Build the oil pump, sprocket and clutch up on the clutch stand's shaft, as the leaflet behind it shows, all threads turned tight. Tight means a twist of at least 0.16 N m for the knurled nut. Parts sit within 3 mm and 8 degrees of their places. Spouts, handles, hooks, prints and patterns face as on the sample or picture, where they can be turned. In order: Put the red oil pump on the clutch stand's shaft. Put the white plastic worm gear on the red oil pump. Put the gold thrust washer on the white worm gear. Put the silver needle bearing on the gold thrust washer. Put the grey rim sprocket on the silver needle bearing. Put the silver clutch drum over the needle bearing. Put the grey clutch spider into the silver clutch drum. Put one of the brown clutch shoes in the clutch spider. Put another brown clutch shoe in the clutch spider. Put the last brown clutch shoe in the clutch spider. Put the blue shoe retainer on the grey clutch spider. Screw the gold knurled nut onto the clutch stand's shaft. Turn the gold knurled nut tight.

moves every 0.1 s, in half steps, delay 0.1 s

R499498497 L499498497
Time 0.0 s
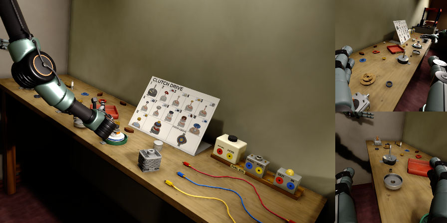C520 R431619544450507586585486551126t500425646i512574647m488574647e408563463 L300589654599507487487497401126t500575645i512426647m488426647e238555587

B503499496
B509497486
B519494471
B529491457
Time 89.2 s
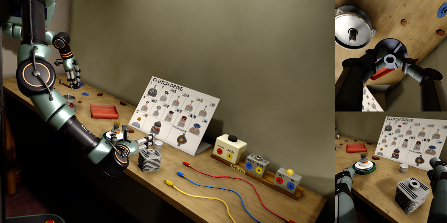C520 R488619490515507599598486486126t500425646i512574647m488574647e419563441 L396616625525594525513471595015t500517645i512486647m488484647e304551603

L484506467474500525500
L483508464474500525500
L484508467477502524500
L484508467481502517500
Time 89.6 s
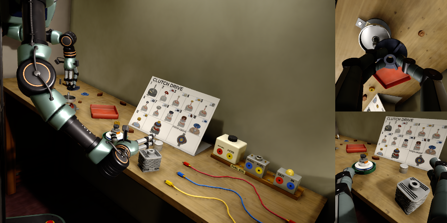C520 R488619490515507599598486486126t500425646i512574647m488574647e419563441 L392618618507599507517491598015t500517645i512486647m488484647e310557604

L486508468488500511500
L488506479494500506500
hold
hold
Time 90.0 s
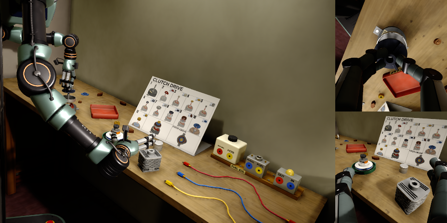C520 R488619490515507599598486486126t500425646i512574647m488574647e419563441 L390620612500600500518500598015t500517645i512486647m488484647e312559600

hold
hold
hold
hold
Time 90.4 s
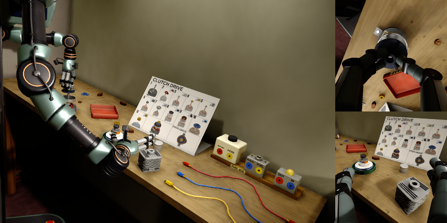C520 R488619490515507599598486486126t500425646i512574647m488574647e419563441 L390620612500600500518500598015t500517645i512486647m488484647e312559600

hold
L499498502
L499498502
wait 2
L499498502500492500500
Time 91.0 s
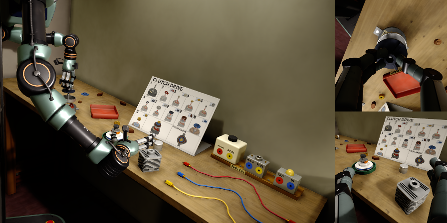C520 R488619490515507599598486486126t500425646i512574647m488574647e419563441 L390620613500600500518500598015t500517645i512486647m488484647e312559600

L500498506500486500500
L500504506500490500500
L499510502
L500514500
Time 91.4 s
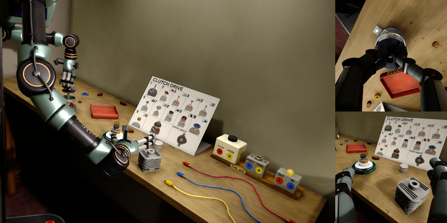C520 R488619490515507599598486486126t500425646i512574647m488574647e419563441 L390620613500600500512500599015t500517645i512486647m488484647e312559601

L500514500
L498512499
L498512499
L497518501
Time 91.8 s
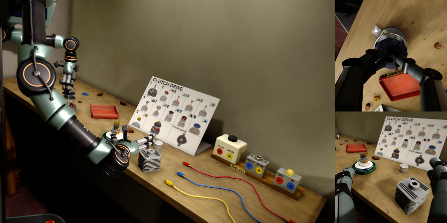C520 R488619490515507599598486486126t500425646i512574647m488574647e419563441 L391624613500600500512500599015t500517645i512486647m488484647e313560599

L497524501
L500526500
L500528500
L500520500
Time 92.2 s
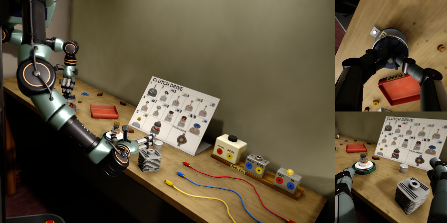C520 R488619490515507599598486486126t500425646i512574647m488574647e419563441 L390629613500600500512500599015t500517645i512486647m488484647e314561596

L500512500
hold
hold
Lt500494498i500505498m500506498
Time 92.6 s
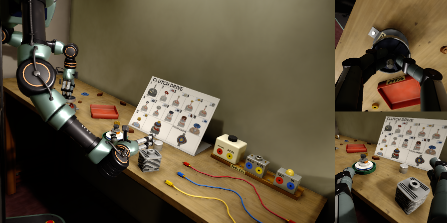C520 R487619490515507599598486486126t500425646i512574647m488574647e419563441 L390631613500600500512500599015t500517645i512486647m488484647e314561595

L500496500t500498499i500502499m500502499
L500490500t500501500i500499500m500499500
L500480500t500502500i500498500m500498500
L498458499t500503500i500497500m500497500
L499444504503500499500t500504500i500495500m500495500
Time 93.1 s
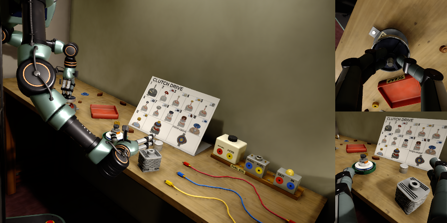C520 R488619490515507599598486486126t500425646i512574647m488574647e419563441 L391628613500600500512500599018t500519646i512485647m488483647e313560597

L504458525508502490500t500512500i500486500m500488500
L512482551515504482500t500519500i500479500m500481500
L519496579521506482500
L526500598522506484500
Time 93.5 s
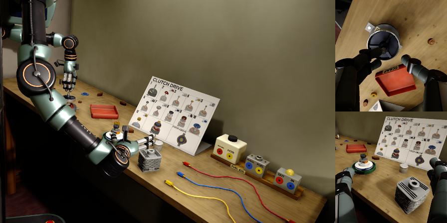C520 R488619490515507599598486486126t500425646i512574647m488574647e419563441 L393621620508599507513491599047t500533646i512469647m488469647e309554611

L531502606521506488500
L531506606518506491500
L531508606515506494500
L532510609513506498500
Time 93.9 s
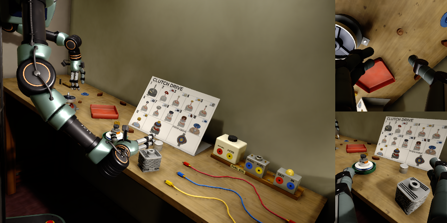C520 R488619490515507599598486486126t500425646i512574647m488574647e419563441 L399622643516596521517477596060t500539646i512462647m488462647e313547631

L531510606508506503500
L531512606502506505500
L532512610497506508500
L532512609493506508500
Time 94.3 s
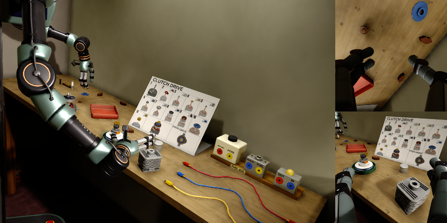C520 R488619490515507599598486486126t500425646i512574647m488574647e419563441 L406625666515596524521474594060t500539646i512462647m488462647e324547641

L532514609488506511500
L530520603485506512500
L525530587483506513500
L520540566483504511500
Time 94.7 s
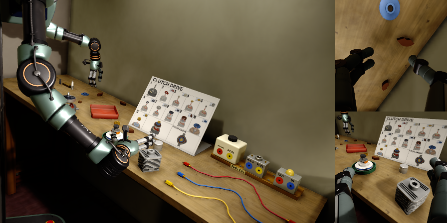C520 R488619490515507599598486486126t500425646i512574647m488574647e419563441 L413629689508599513527485595060t500539646i512462647m488462647e343553645

L514546551486504510500
L509552535487504508500
L503552516489504507500
L499534504494502504500
